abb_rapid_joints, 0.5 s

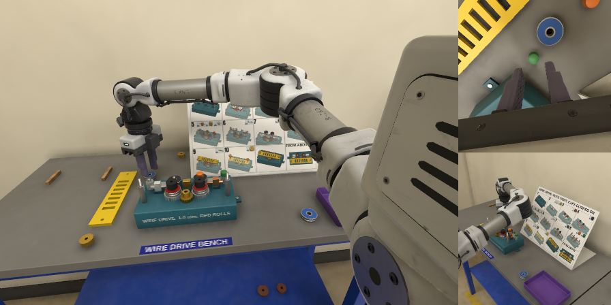R joints 2 102 -97 78 -78 86 14, 723 360 62, 1 -1 -100, 88 -48 1, 30. Torso joints 605. Base. Camera 143 184 412, 88 -9 -47, -11 -99 -1
MoveAbsJ [1.9,101.6,-96.9,77.8,-77.6,86.2,13.7], vmax, fine, tool0;
g_MoveTo 29.9;
Set_torso [605.0];
Set_base [0.0,0.0,0.0];

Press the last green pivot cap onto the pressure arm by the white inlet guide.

MoveAbsJ [1.9,100.7,-97.4,78.2,-78.3,85.0,14.9], vmax, fine, tool0;
Set_base [0.0,-0.1,0.0];
